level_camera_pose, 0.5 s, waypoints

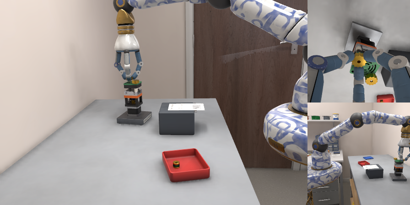R -96 159 974, 1 100 -1, 87 -1 -49, 19, tips 0 -17 146, 15 9 146, -16 9 146. Base. Camera 322, -1 26 97, 100 4 0
R476540493501600499587499451019t500500500i500500500m500500500 B500500500

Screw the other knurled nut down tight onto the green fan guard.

R476540493501600499520499402004t500510495i487493493m512492494
